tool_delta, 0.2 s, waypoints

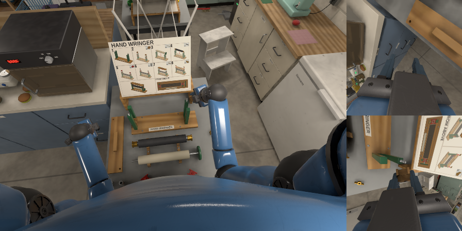R 113 681 475, -26 83 49, -38 -56 74, 31. L -436 776 344, -27 83 48, 39 55 -74, 49. Base. Head -7 62. Camera 930, 0 88 47, 100 0 0

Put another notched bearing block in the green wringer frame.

R508501498497494469494 B500500500
